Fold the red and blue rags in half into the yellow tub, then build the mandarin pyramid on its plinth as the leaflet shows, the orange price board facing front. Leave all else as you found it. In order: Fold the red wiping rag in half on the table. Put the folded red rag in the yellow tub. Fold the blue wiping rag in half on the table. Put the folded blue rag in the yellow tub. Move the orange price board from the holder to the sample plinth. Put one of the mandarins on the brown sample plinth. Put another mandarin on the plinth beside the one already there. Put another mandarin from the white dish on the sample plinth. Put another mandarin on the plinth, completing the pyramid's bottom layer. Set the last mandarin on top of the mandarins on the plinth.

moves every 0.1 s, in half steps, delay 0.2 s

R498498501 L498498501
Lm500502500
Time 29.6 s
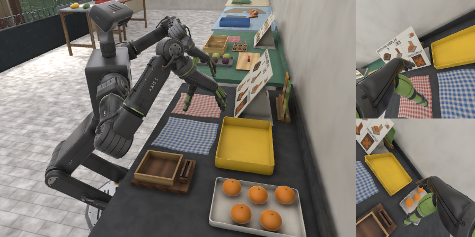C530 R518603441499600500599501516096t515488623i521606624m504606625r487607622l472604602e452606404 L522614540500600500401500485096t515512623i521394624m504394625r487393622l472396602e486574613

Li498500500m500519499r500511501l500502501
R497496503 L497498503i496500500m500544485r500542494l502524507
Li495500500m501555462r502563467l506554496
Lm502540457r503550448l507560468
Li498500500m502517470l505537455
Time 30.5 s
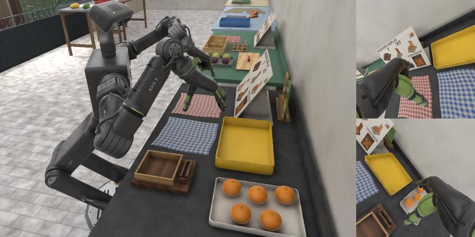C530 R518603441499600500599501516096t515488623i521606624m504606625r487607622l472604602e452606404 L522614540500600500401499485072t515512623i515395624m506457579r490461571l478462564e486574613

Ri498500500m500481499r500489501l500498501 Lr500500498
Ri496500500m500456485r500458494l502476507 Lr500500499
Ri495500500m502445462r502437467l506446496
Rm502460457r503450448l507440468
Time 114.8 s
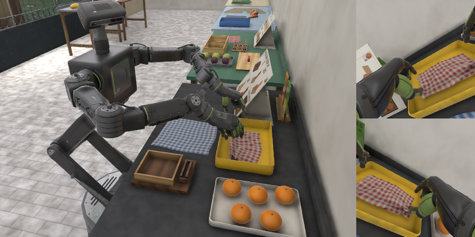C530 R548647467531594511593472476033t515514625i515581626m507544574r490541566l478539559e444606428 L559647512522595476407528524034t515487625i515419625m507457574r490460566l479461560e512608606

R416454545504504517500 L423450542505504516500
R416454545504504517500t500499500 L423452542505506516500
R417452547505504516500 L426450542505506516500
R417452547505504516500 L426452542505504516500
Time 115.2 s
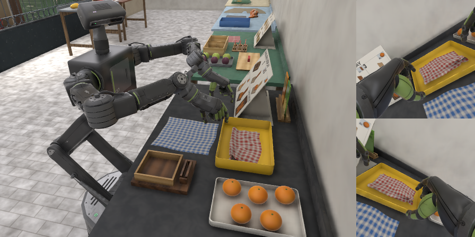C530 R530635476521597512595483473044t515506624i515587625m507544574r490541566l478539559e439596426 L543635521512597479405518527044t515494624i515412625m507457574r490460566l479461560e511600614

R418454545504504517500 L426454539505504516500e487468529
R425460540504504517500 L434458536505504516500e487470526
R443468531504504512500 L449466529504504512500e489478519
R462478520502502509500 L465478518502504509500
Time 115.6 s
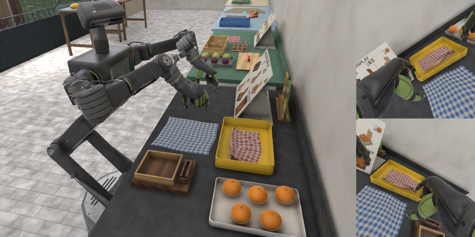C530 R512625486511598515595494469045t515506624i515587625m507544574r490541566l478539559e436588425 L527625529500598482405506531045t515494624i515412625m507457574r490460566l479461560e508594622

R482488509502502506500 L483490508
R495498504 L494496502501500502500
hold
R498498501
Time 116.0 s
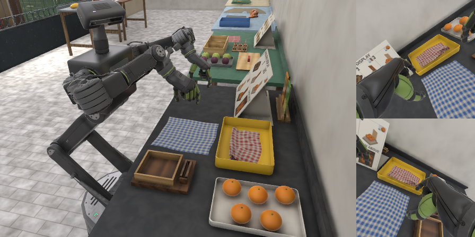C530 R505621489506598516594500467045t515506624i515587625m507544574r490541566l478539559e435584426 L520622533495598483406501533045t515494624i515412625m507457574r490460566l479461560e506591625

R496502501 L496502501
R493522501 L493522503
R490546498500498500500 L490546503
R483574495 L485574504500498503500
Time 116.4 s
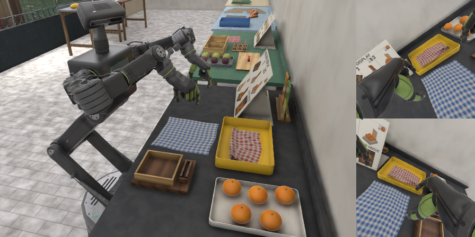C530 R505623489506598517594500467045t515506624i515587625m507544574r490541566l478539559e435584426 L520622533495599484406501533045t515494624i515412625m507457574r490460566l479461560e506590625

R479592494500498500500 L479592506
R478602495 L478600508500498500500e502548509
R478602495500498500500 L478602508500498500500e501544504
R478602495e490548490 L476604509
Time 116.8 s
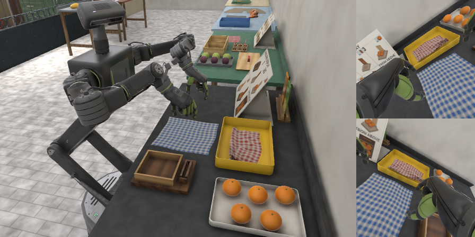C530 R501640488505599516595500468045t515506624i515587625m507544574r490541566l478539559e433592423 L517640534494598484405499532045t515494624i515412625m507457574r490460566l479461560e507598626

R479598494 L478598508
R483582495500498500500 L482578507500498500500
R487566497 L488560504
R493548498 L493542503
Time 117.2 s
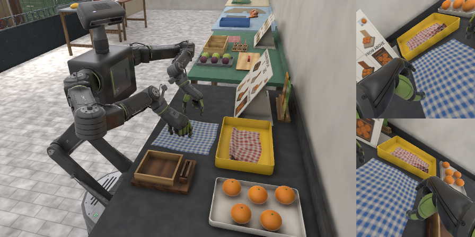C530 R497660487505598517595501469045t515506624i515587625m507544574r490541566l478539559e431603421 L513660535494598484405499531045t515494624i515412625m507457574r490460566l479461560e507609627

R496538501 L496530501
R498530501 L497524500
R500526500 L498520501
R497514500
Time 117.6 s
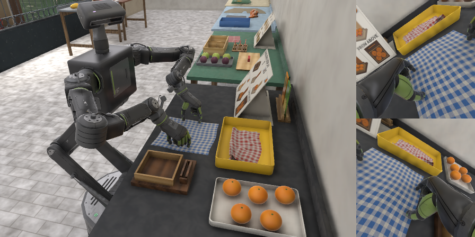C530 R496673487504598517595501470045t515506624i515587625m507544574r490541566l478539559e430610421 L511672536494599484405499530045t515494624i515412625m507457574r490460566l479461560e506616627

R496508501
L498502501
Rt500501500
Rt500506500i500494500 Lt500495500i500506500
R497506500
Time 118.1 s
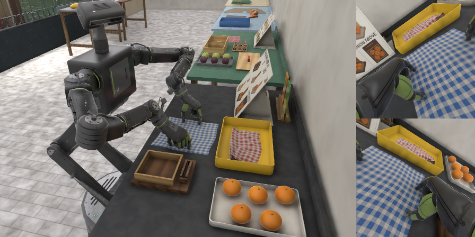C530 R496675487504598517595501470045t515505624i515587625m507544574r490541566l478539559e431612421 L511673536494598484405499530043t515493624i515413625m507457574r490460566l479461560e506617627

R497504500
Ri500494500 Lt500495500i500506500
Ri500494500 Li500506500
Rt500501500
Ri500494500 Lt500501500i500506500
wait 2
R496502501t500507501 Li500505500
Rt500514500i501489499m500500497r500500498l501500498 Li500505500
Rt501520499i502483498r500500497 Li500501500
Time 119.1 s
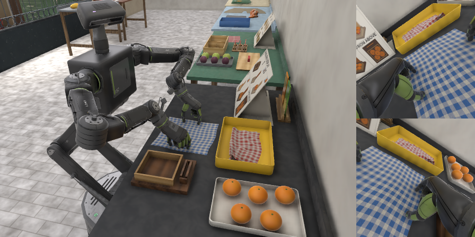C530 R496675487505598517595500470044t515504624i515582625m507544574r490541566l478539559e430612421 L512673536494598483405500530041t515493624i515418625m507457574r490460566l479461560e506617627

Rt501521499i501484498m500500497l501500497 Lt500493500i501507500m500500499r500500499l500500499
Rt501519498i501487498m500500497r500500497 Lt500486500i501513499m500500497r500500497l501500497
Rt500517497i500490498m500500497r500500497l500500498 L498504501t501481499i502519498
Rt500515497i500491498m500500497r500500497l500500498 Lt501481498i502518497m500500497r500500497l501499497
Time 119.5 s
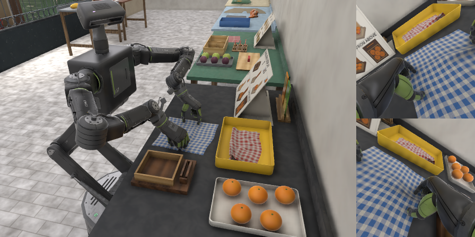C530 R495675487504598517595501470024t516516624i517567624m507544571r490540563l479540557e430612421 L511673536494598483405500530039t515492624i515419625m507457574r490460566l478461560e506617627

Rt500511498i501492498m500500497r500500497l500500498 Lt501480497i501512497m500500497r500500497l501500497
R500500500t500506499i501495499m500500497l500501498 Lt500482497i500509498m500500497r500500497l500500498
Rt500503500i500497500m500500497r500501497l500501498 Lt500485497i500507499m500500497r500500497l500500498
Rt500504500i500496500m500500497l500501498 Lt500489498i501506499m500500497r500500497l500500498
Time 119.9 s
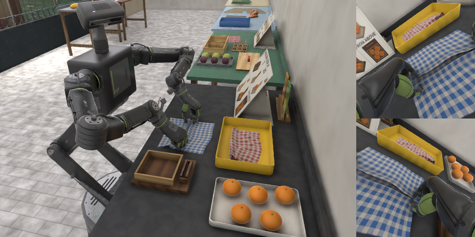C530 R496675487505598517595501470002t516534622i517557622m507544567r490540560l479540554e430612421 L511673536493598484405499530015t516478624i517439622m507457570r490460562l479460556e506617627

Rt501507499i501494499m500501498l500501498 Lt500491498i501506499m500500497l500499498
Rt501509498i501492498m500501498r499501499 L500500500500500500500t500493499i501506499m500500497r500499498l500499498
R498502501t501509498i501492498l500501499 Lt499494499i500506499
Ri501491497r499501499 Lt500492498i500506498m500499498r499499499l500499499
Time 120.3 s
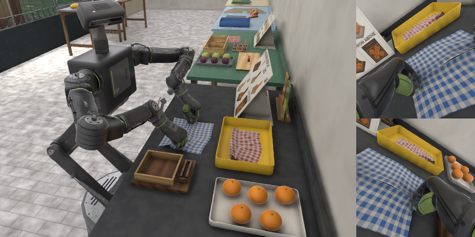C530 R496675487505598517595501470000t515536622i517553622m507544564r491541557l478541552e430612421 L511674536494598484405499530000t517464621i518447621m507457566r491460559l479460553e506618627

Rt501509497i501490497r500502499 L498500501t500491498i501507498r499499499
Rt502510497 Li501508498m500499499l500499499
Ri502489496 Lt500490497r500499499
Rt502511497i502489496 Lt500489497i501510497r500499499
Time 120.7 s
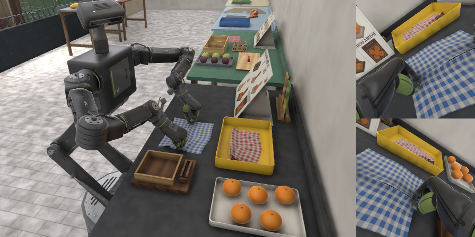C530 R496675487505598517595500470000t515537622i517553623m507545562r490543556l478542551e430612421 L511674536494598484405499530000t516463622i517448622m507456563r490459557l478459551e506617627

Rt502512496 Li502510496r500498499
Ri502488496 Lt501487496
Li502511496
Rt502513496i502488495
Ri502488495
Lt501486495i502511495
Rt502514496i502487495
R497502503 L498500501
R497490503t502514495 L498488501i501511495
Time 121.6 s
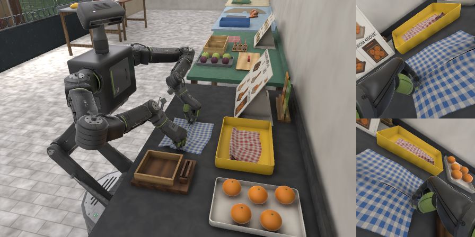C530 R496675486505598517595500470000t515537623i517552624m507545562r490543556l478542551e430612421 L511673536494598484405499530000t516464623i517450624m507455563r490457556l478458551e506617627

R497474503t502515495i503486494 L498472501
R497458503 L498458501t500486495e503472500
R496446501t501510497i501491496 L498448501e503468500
R497430500t501505498i498495498 L498432501e503462503
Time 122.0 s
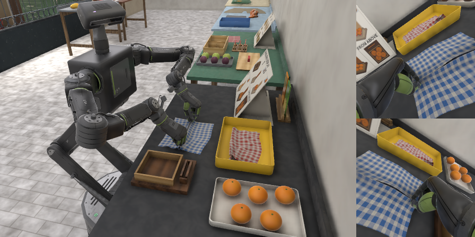C530 R496671487504598517595501470000t515541623i519549624m507545562r490543556l478542551e430610421 L511670536493598484405499530000t516463623i517450623m507455563r490457556l478458551e506616627

R498414501t501507498i498492497 L500418500e503454500
R500404503t501501501i499500501m499499512r500497510l501497509e498470501 L500408500e500450500
R498402501i500501501e495444504 L498404501e497450497
R496402501t502503501r500498508e494432505 L498404501e495448497
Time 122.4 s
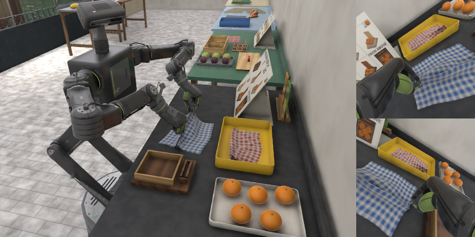C530 R496655487505598517595500470000t514540623i517550624m507544563r490543556l478542551e429603420 L512654536494598484405499530000t516463623i517450623m507455563r490457556l478458551e507607627

R497402503t501501500i500498500e492442506 L500406500
R497418503t501504499i500495499m500500498r500500499l500500499e498464507 L500418500
R498452501t502505498i501494498m500500497r500500497l500500497e498480504 L497454500
Rm500500497
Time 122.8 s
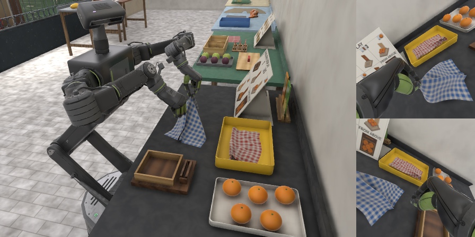C530 R496636487505598517595501470000t514540625i517552626m506544574r490540566l479539560e428591421 L511636536494598484405499530000t516463623i517450623m507455563r490457556l478458551e506596627

Rm500500497r500500497l501501498
Rt501505499m500500497r500501498l500501498 L500498500
R498498501r500501498 L498498501
hold
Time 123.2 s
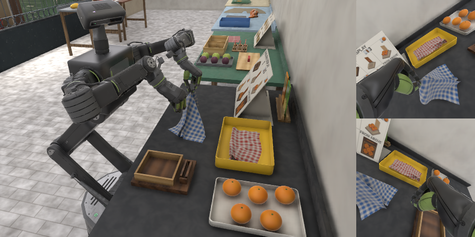C530 R496631487504599517595501470000t514540624i517551625m506544570r490540562l479540556e427588421 L511630536493598484405499531000t516463623i517450623m507455563r490457556l478458551e506593626

hold
Rt501504498
hold
Ri500496499
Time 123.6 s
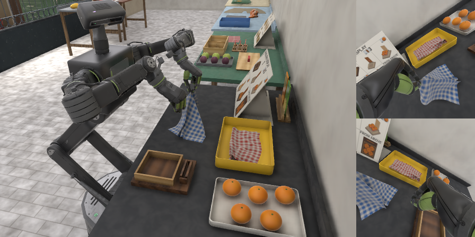C530 R496630487504599517595501470000t514540625i517551625m506544569r490541561l478540555e427588421 L511630536493598484405499531000t516463623i517450623m507455563r490457556l478458551e506593627

hold
Ri501496499
hold
Rt501504499i501497499
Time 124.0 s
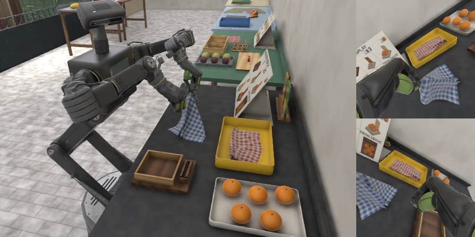C530 R496631487504599517595501470000t514540624i517551625m506544569r490541561l478540555e427588421 L511630536493598484405499531000t516463623i517450623m507455563r490457556l478458551e506593627

hold
hold
Rt501504499i500499500
Rt501504499m500500501r500500501l501500501
Rt501505498
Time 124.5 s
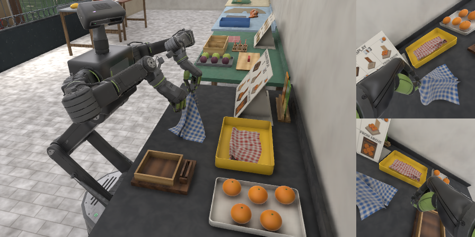C530 R496631487504599517595501470000t514539624i518549625m506544569r490541561l478540555e427588421 L511630536493598484405499531000t516463623i517450623m507455563r490457556l478458551e506593627

Ri500497499
Rm500500499r500500499l500500499
Rt501504499
hold
Ri501497499
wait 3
Ri500497499
